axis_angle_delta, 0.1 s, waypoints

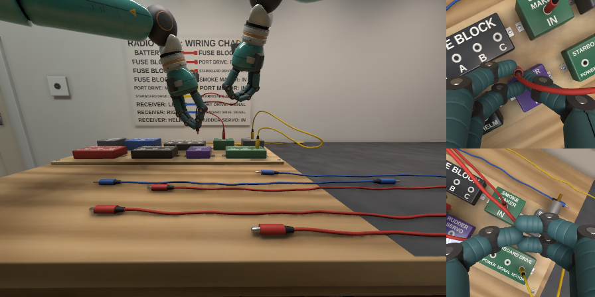R 667 -45 172, 51 18 -84, 50 -86 12, 0, tips 0 -6 129, 12 3 130, -12 3 131. L 641 81 102, 28 -25 -93, -50 -86 8, 0, tips 0 8 144, 12 -12 147, -12 -2 144. Base. Head 0 13. Camera 191 0 125, 98 0 -22, 0 -100 0

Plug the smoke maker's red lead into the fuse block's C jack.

right position: 3.3 1.8 -1.6; rotation: -0.24 -0.66 0.71 3.7; thumb: 0.0 0.4 -0.3; index: 0.0 -0.2 -0.1; middle: 0.0 -0.3 -0.2
left position: 3.4 1.6 -1.5; rotation: 0.85 0.02 0.53 2.6; thumb: 0.0 -0.7 -0.4; index: 0.0 1.1 -0.5; middle: 0.0 0.1 -0.1
base: 0.0 0.0 0.0
head: -0.4 -0.1
